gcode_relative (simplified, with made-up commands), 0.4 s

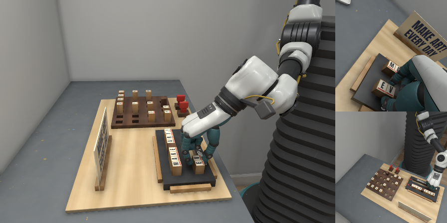R 581 -220 47, 1 -1 -100, 71 -70 1, 7, tips 15 31 124, 15 61 125, 7 44 68, -10 41 61, -22 40 55. Base. Camera 968 -13 387, -71 -54 -45, -62 79 3

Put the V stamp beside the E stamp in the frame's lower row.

G91 G1 X0.0 Y0.0 Z0.0 A0.0 B0.0 C0.0 S11.8
M100 (thumb) -1.1 -14.7 2.9
M100 (index) -1.3 14.2 3.2
M100 (middle) 0.0 0.1 2.1
M100 (ring) 0.0 -0.9 1.2
M100 (little) -0.6 -0.9 1.0
